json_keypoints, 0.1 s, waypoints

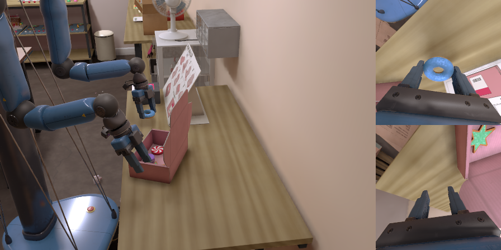R 510 -270 902, 44 -3 -90, 26 96 9, 44. L 407 236 817, 18 -11 -98, 51 86 0, 65. Base. Camera 774 -1165 1569, -11 86 -50, 99 12 -1
{"right": {"points": [456.6, -265.8, 1009.0, 501.7, -300.6, 898.7, 518.3, -239.3, 904.5]}, "left": {"points": [385.4, 249.2, 933.9, 428.3, 272.9, 816.4, 385.2, 199.8, 816.7]}, "base": [0.0, 0.0, 0.000]}

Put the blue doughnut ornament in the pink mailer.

{"right": {"points": [473.0, -280.3, 1037.6, 498.3, -303.9, 916.7, 533.5, -239.6, 935.1]}, "left": {"points": [435.2, 165.3, 963.9, 477.8, 187.9, 846.5, 435.0, 116.9, 846.6]}}
